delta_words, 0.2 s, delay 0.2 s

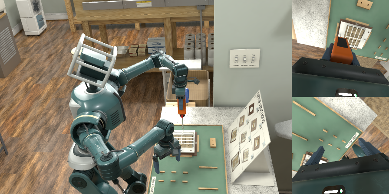R -5 1120 1197, -1 100 -1, -80 -1 -60, 110. L 91 1058 1579, -1 100 0, -13 0 -99, 42. Base. Camera 1267, -5 53 85, 100 9 0

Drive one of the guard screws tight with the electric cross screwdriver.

R right 0 L left 2 down 12 away 1 cw 1 close 10 B500500500
